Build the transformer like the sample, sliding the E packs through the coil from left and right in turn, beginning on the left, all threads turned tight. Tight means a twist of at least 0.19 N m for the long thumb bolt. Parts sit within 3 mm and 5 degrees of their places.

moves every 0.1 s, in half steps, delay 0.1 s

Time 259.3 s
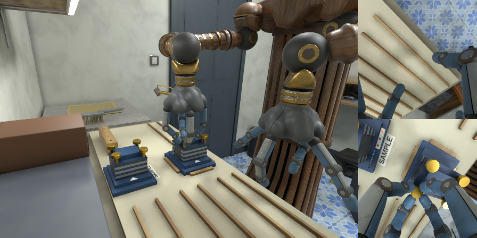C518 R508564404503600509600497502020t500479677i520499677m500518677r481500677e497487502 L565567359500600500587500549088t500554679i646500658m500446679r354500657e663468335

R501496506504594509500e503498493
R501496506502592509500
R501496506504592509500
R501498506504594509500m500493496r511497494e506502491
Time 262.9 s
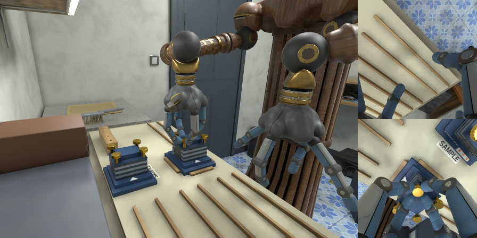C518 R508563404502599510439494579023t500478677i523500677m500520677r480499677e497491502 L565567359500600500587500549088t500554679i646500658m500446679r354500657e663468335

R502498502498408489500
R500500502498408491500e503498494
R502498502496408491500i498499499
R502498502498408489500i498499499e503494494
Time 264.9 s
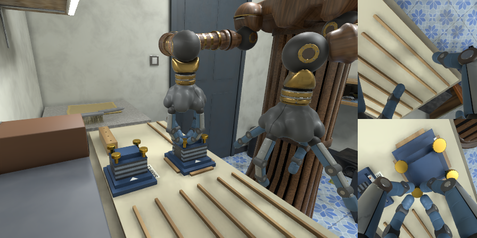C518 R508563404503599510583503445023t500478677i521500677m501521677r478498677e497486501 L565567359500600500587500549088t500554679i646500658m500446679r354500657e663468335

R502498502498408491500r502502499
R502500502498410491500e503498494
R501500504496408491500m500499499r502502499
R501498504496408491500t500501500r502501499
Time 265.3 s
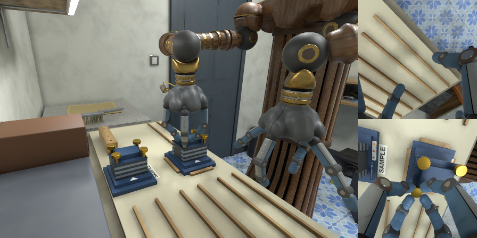C518 R508563404503599510599496511022t500478677i521500677m500519677r479499677e497485501 L565567359500600500587500549088t500554679i646500658m500446679r354500657e663468335

R499498504498408491500e503496493
R501498504498408491500r503500499
R502498502498408491500m501500500
R502498502498408491500e505502493
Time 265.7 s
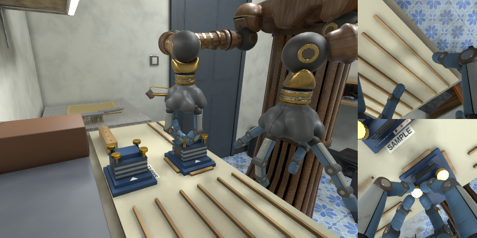C518 R508563404503599510567491573022t500478677i521500677m500520676r479499677e497485501 L565567359500600500587500549088t500554679i646500658m500446679r354500657e663468335

R501498504498408491500
R501500504498414491500t500498501i502500501m499502501r499501500e503496494
R501504504497448495500t500502499i496500498m499497498r504501498
R502504502t500506497i490500495m499491496r509501496
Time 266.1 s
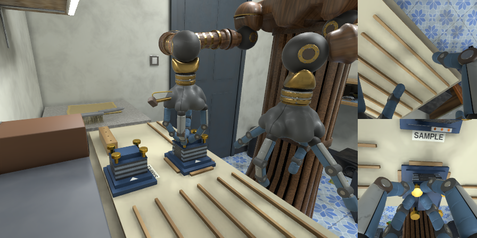C518 R508563404503599510509490599023t500477677i522500677m500520677r480499677e497484501 L565567359500600500587500549088t500554679i646500658m500446679r354500657e663468335

R500502502500502500500m500492496
R500500502502512500500t500504498i493500497m500494497r506500497
R502500502501544504500t500505498i492500496m500493497r508500496
R501500504500578508500t500506497i490500495m500491496r510500495e503508496
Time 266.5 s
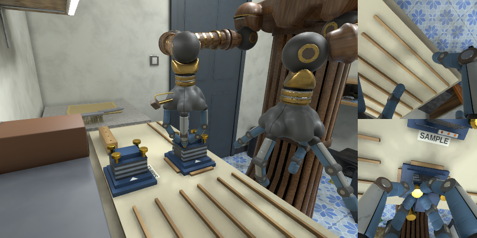C518 R508564404503599510514490598020t500479677i521500677m501519676r481500676e497485501 L565567359500600500587500549088t500554679i646500658m500446679r354500657e663468335

R499500504502592509500
R499502504502594509500e503502493
R501500504502594511500r509499495
R501500504502594511500
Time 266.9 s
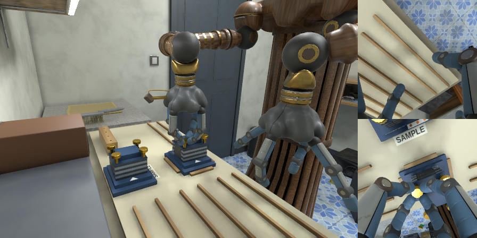C518 R508564404503600509574491567020t500479677i520499677m501519676r481500676e497485501 L565567359500600500587500549088t500554679i646500658m500446679r354500657e663468335

R499500504502594509500e503502494
R499500504504594509500
R499500506504594509500
R499500506502592509500i490502495m498492496r508498497e503506494
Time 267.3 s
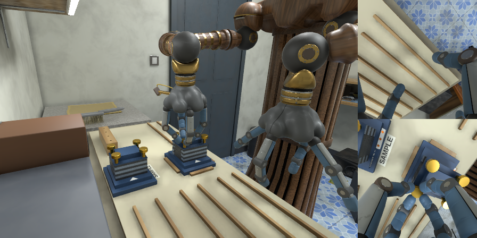C518 R508564403503599510600497501020t500479677i520499677m501518676r481500676e497487501 L565567359500600500587500549088t500554679i646500658m500446679r354500657e663468335

R501500506502592509500
R501500506504594511500e505504493
R501502504504594509500m499492496r510498495e506502491
R501502504502592509500
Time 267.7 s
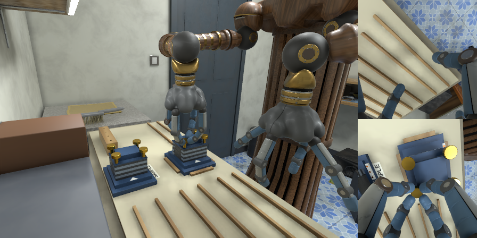C518 R508564403503600509576504436020t500479677i519500676m500518676r480500677e497487501 L565567359500600500587500549088t500554679i646500658m500446679r354500657e663467335

R501502506502592509500i492501496e503506494
R501502506504592509500
R501502506504594509500t500506497e504502491
R501502506502594509500
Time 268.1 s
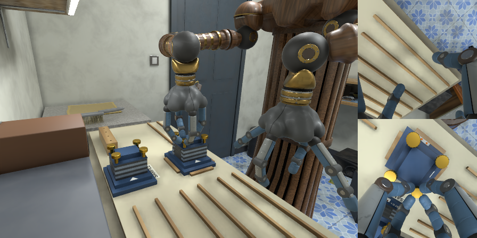C518 R508564403503600509516509402019t500480677i519500676m500518676r480500677e497487501 L565567359500600500587500549088t500554679i646500658m500446679r354500657e663468335

R501502506502592509500r511497494
R501502506504592509500e505504493
R503502507504594509500
R503502507502594509500i492500496
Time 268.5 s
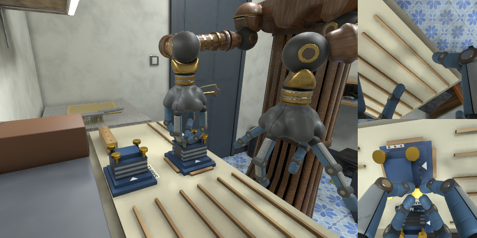C518 R508563403503600509447509416019t500480676i519500676m500519676r480499677e497488501 L565567359500600500587500549088t500554679i646500658m500446679r354500657e663468335

R503504507502592509500m499491495e503506494
R503504507502592509500
R503502505504592509500
R503504505504594509500e508510491
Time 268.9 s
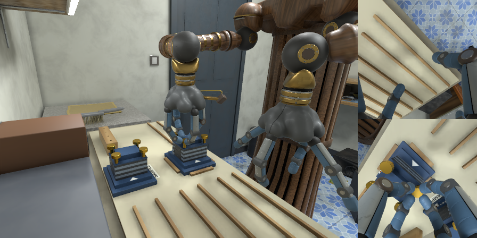C518 R507563404503600509404505471019t500480676i519500676m500519676r481499676e497489501 L565567359500600500587500549088t500554679i646500658m500446679r354500657e663468335

R503504505502594509500r509499495
R503504505502592509500r509500495e505508497
R503504505502592509500
R503504505502592509500e503506494
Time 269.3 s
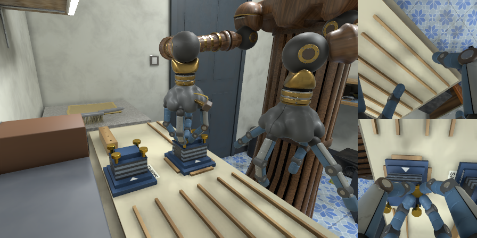C518 R507563404503600510409499541019t500480676i519500676m500519676r481499676e497491501 L565567359500600500587500549088t500554679i646500658m500446679r354500657e663468335

R503504505502592509500
R503504505502590509500e503506493
R503504505503562507500
R501504504502524502500
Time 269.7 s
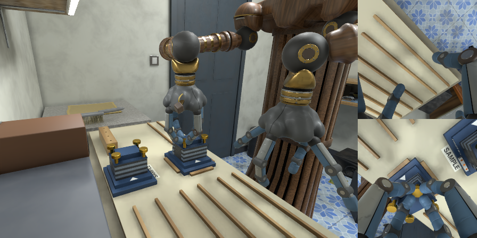C518 R508563404503600509455493589019t500481676i519500676m500519676r482499676e497491502 L565567359500600500587500549088t500554679i646500658m500446679r354500657e663468335

hold
hold
R503502505500496500500t500503499i495500498m500494498r505500498
R503502505500492500500t500501500i499500500m500499500r501500500
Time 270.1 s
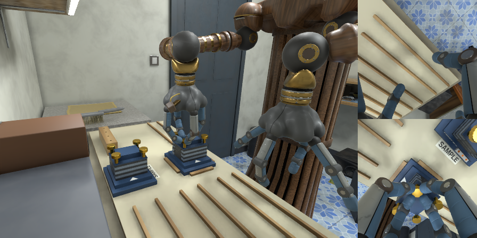C518 R508563404503600509459493591018t500481676i519500676m500518676r482499676e497491502 L565567359500600500587500549088t500554679i646500658m500446679r354500657e663468335

R501500504500490500500t500499500i501500500m500501500r499500500
R501498504500484498500
R503498505499454496500
R504500503497422493500e503496493
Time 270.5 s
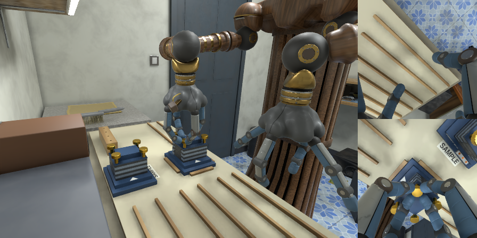C518 R508563404503599510449493586021t500479677i521501677m500520676r480499676e497491502 L565567359500600500587500549088t500554679i646500658m500446679r354500657e663468335

R502500502498410491500
R502498502498408491500i498499499e503494493
R502500502498408491500i498499499
R502500502498406491500t500501499e503496494
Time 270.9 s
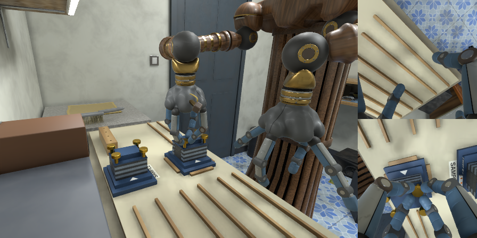C518 R508563404502600510406499534022t500479677i522501677m499520676r480499676e497490501 L565567359500600500587500549088t500554679i646500658m500446679r354500657e663468335

R501500504498406489500
R501498504498408489500i497498499e503498494
R502500502498408491500m502498499
R502500502496408491500t500501500e501494494
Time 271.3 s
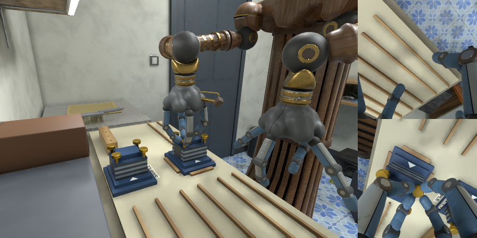C518 R507563404503599510407506464022t500479676i522501677m499521677r480499676e497489501 L565567359500600500587500549088t500554679i646500658m500446679r354500657e663468335

R504498503498408491500i497498498
R503498505498408491500
R501498504498408491500i497499498e503496494
R501500504498406491500
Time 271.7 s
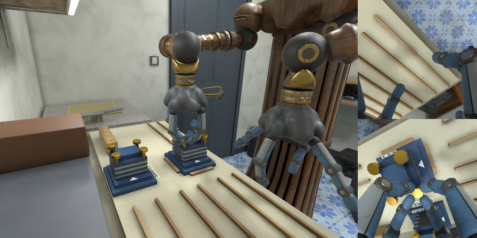C518 R508564404503600509453510412022t500480676i521500676m500521677r480499676e497487502 L565567359500600500587500549088t500554679i646500658m500446679r354500657e663468335

R502500502498406491500m502496498
R502500502498408489500i497500499e504496491
R501498504498408491500r502501499
R501498504498408491500m501496498
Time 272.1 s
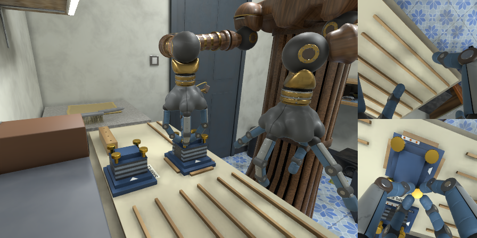C518 R508564404503599510523509403021t500480676i520500676m500521676r479498676e497487501 L565567359500600500587500549088t500554679i646500658m500446679r354500657e663468335

R501498504498408491500t500499500r503502499e503498494
R501498504498408491500
R501498504498408491500
R502500502498408491500e505502495
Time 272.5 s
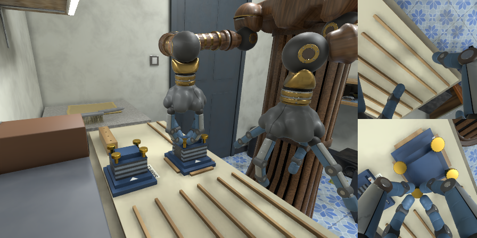C518 R508563404503599510581504441022t500479676i520500676m500521676r479498677e497487501 L565567359500600500587500549088t500554679i646500658m500446679r354500657e663468335

R502500502496406491500m501495497
R501500504496406491500t500501500r504502498e501494494
R501500504498408491500i499500500
R501498504498408491500
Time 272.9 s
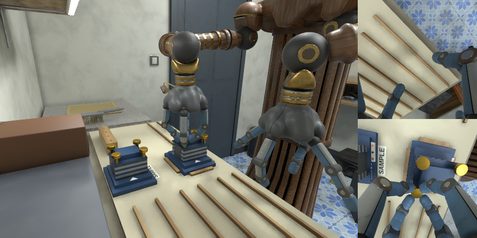C518 R508564404503600509600496509021t500479676i519500676m500520676r479499676e497485501 L565567359500600500587500549088t500554679i646500658m500446679r354500657e663468335

R501498504498408491500m500496499r504502498e503498494
R501500504498408491500
R501498504498408491500
R501500504496408491500t500502499i499501499r505502497e503502494
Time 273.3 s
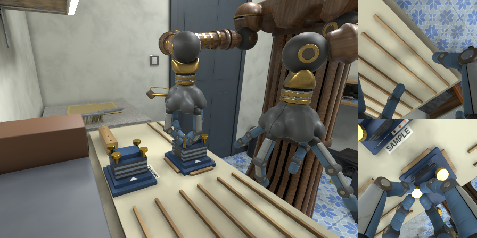C518 R508563404503599510570491571021t500479677i520500676m500519676r479499676e497485501 L565567359500600500587500549088t500554679i646500658m500446679r354500657e663468335

R502500502496406491500
R502500502498410491500t500497502i503500502m500502502r499502501
R501504504499440494500t500500501i498499500m500498500r501500500e503502493
R501506504498476498500t500504498i492499497m500493497r506500498
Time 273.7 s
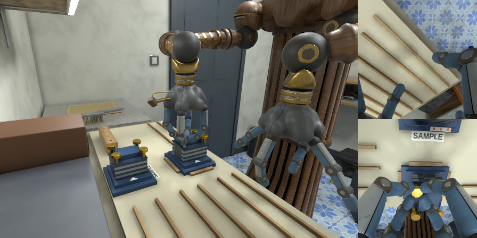C518 R508564404503599510507490599023t500477678i522500677m500520677r479500677e497485501 L565567359500600500587500549088t500554679i646500658m500446679r354500657e663468335

R502504502498498500500t500508496i488500494m500490494r510500495
R502500502500510500500t500506497i491500496m500492496r508500496
R502500502501538504500t500504498i493500497m499494497r506500497
R502500502503572507500t500503498i494500497m499495497r505500497e505506493
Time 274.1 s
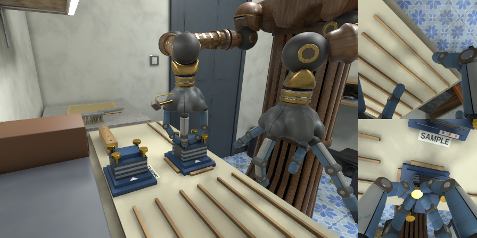C518 R508565404503599510511490599021t500478677i520500677m501519676r480500676e497485501 L565567359500600500587500549088t500554679i646500658m500446679r354500657e663468335

R502498502502590509500t500504498i493500497m499494497r506499497
R500500502502594509500t500505497i491500495m499492496r508499496e503502494
R500500502502594511500t500506497i490500495m499491495r509499496
R500498502502594511500
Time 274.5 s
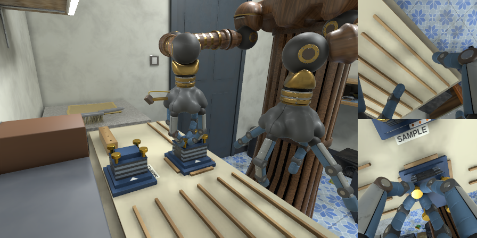C518 R508565404503599510577492563021t500479677i520501677m500519676r481501676e497486501 L565567359500600500587500549088t500554679i646500658m500446679r354500657e663468335

R499498504502594509500e503504494
R499498504502592509500i490499494
R499498504502592509500e503502493
R499498504504594509500
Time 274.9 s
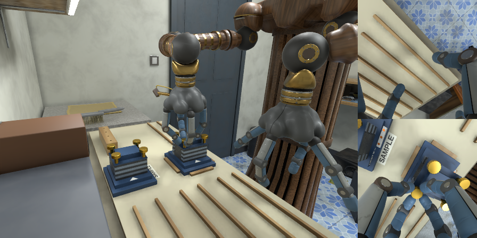C518 R508565404503600509600496507021t500478677i520500677m500518676r481500676e497487502 L565567359500600500587500549088t500554679i646500658m500446679r354500657e663468335

R499498504504594509500e506504491
R499498504504592511500i490500494
R499498506504592511500e505504493
R501498506502592509500e503504494
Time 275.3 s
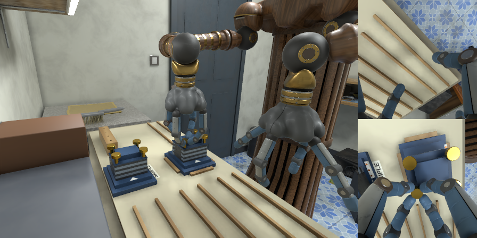C518 R508565403503600509580504440020t500478677i520500677m500518676r481500676e497487501 L565567359500600500587500549088t500554679i646500658m500446679r354500657e663468335

R501498506502594509500
R501498506502594509500i490500495e503506493
R501498506504592509500m500492496r509499495
R501498506504592509500e506504491
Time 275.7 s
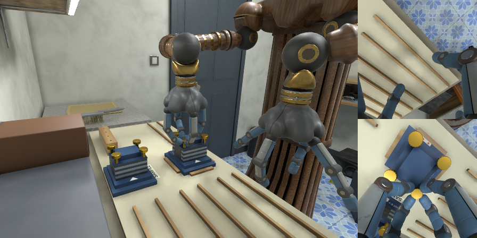C518 R508565403502600509511509401020t500479677i520501677m500519676r480501676e497488502 L565567359500600500587500549088t500554679i646500658m500446679r354500657e663468335

R501500506502594509500i490499495e503502493
R503500507502594509500r510499495
R503498507503592507500e503504493
R503498507503592507500
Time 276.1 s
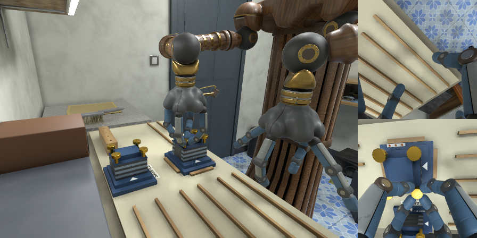C518 R508565403502600509451509414020t500479677i520501676m500519676r480501676e497489502 L565567359500600500587500549088t500554679i646500658m500446679r354500657e663468335

R503500505504592509500
R503500505504592509500e506504489
R503498505502594509500r510499494
R503498505502594509500
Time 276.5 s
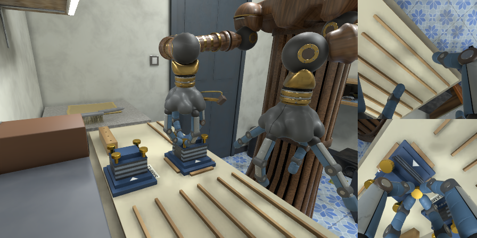C518 R507565404502600509406505467020t500479677i520501676m500519676r480501677e497490502 L565567359500600500587500549088t500554679i646500658m500446679r354500657e663468335

R503500505502592509500r511499494e505508493
R503500505502592509500
R503498505502592509500e506508491
R504498503504592509500e506502491
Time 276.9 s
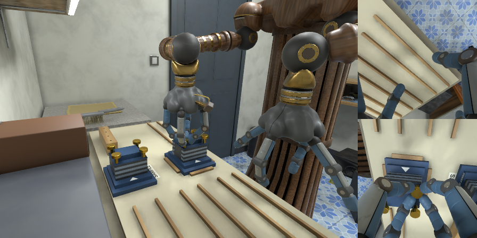C518 R507565404502600509407499537020t500479677i520501676m500519676r480501677e497491502 L565567359500600500587500549088t500554679i646500658m500446679r354500657e663468335

R504500503504594509500
R504498503502594509500
R504498503501568506500e505508495
R504498503502530502500
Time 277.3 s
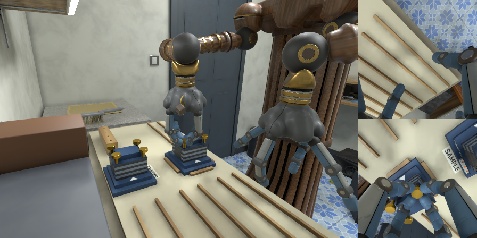C518 R508565404502600509452493588020t500479676i520501676m500519676r480501677e498493502 L565567359500600500587500549088t500554679i646500658m500446679r354500657e663468335

hold
Rt500502499i493500496m499493497r509499495
Rt500504498i491500495m499491495r511499493
Ri490499495
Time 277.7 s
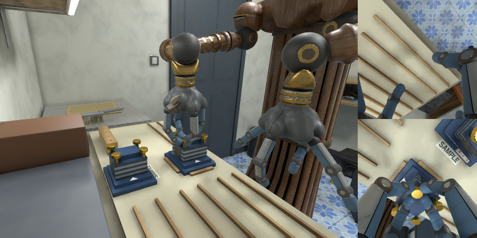C518 R508565404503599510459492591021t500479676i520501676m500520677r480501677e498493501 L565567359500600500587500549088t500554679i646500658m500446679r354500657e663468335

hold
R502498502t500503499i491499496r511499494
R502498502500496500500t500502499i495500498m499496498r505499497
R502496502500494500500t500499500i501500500m500501500r500500501
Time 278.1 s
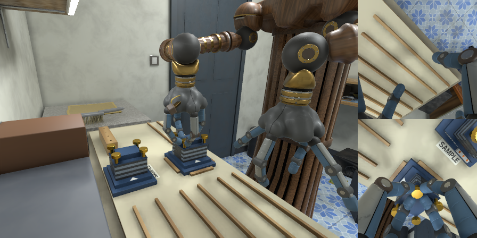C518 R508565404502599510458492590021t500479676i520501676m500519676r480501676e498493501 L565567359500600500587500549088t500554679i646500658m500446679r354500657e663468335

R502496502500492498500r499500500
R502494502500492498500
R501494504498470498500r501500499
R501494504497436493500t500501500e501492496
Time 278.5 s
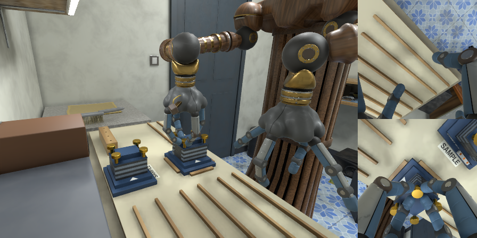C518 R508564404503599510451493587024t500478676i522501677m500521677r479501677e498492501 L565567359500600500587500549088t500554679i646500658m500446679r354500657e663468335

R502496502498414491500i498500500m500498500
R502498502498408491500e503494493
R502500502498408491500i498499499m500498499
R502498502498408491500m501498499e503496494
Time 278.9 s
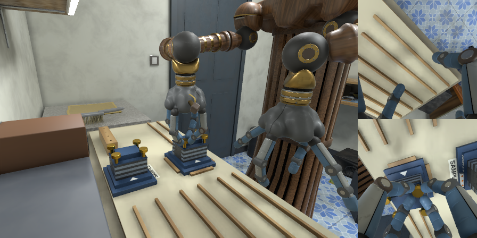C518 R508564404503599510408498540023t500479677i522502677m499521678r479501676e497491501 L565567359500600500587500549088t500554679i646500658m500446679r354500657e663468335

R502498502498406491500
R502498502498406491500i498499499m502498499e502490492
R502498502498408489500m502497498
R502498502498408489500i498499499
